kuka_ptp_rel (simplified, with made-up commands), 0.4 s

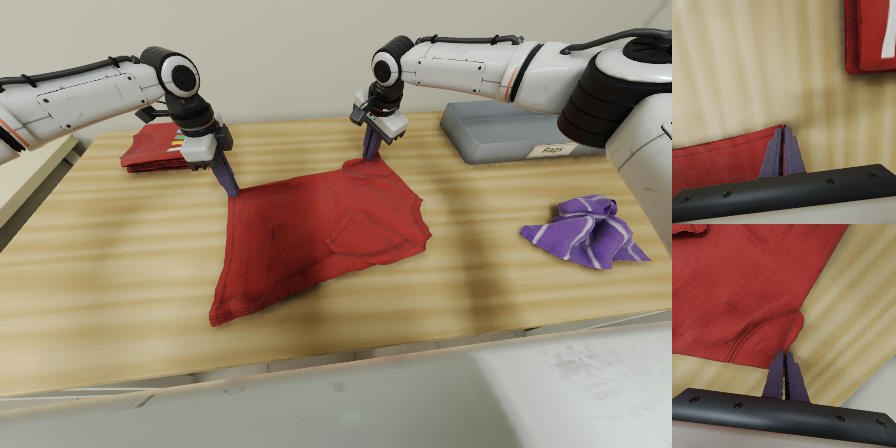R joints 95 21 -107 60 92 -68 -81, 661 -165 23, 27 0 -96, 82 52 23, 5. L joints 91 30 -96 71 93 -85 -49, 567 197 22, 0 -1 -100, 100 0 0, 4. Torso joints 274. Base. Head -7 54. Camera 142 -9 433, 58 -7 -81, -12 -99 0

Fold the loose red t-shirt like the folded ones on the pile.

R: PTP_REL {A1 -0.02, A2 0.02, A3 -0.03, A4 -0.10, A5 -0.18, A6 0.06, A7 0.16}
R: GRIP(6.2)
L: PTP_REL {A1 -0.17, A2 -0.86, A3 0.19, A4 -2.79, A5 -0.18, A6 -0.10, A7 -2.13}
L: GRIP(6.0)
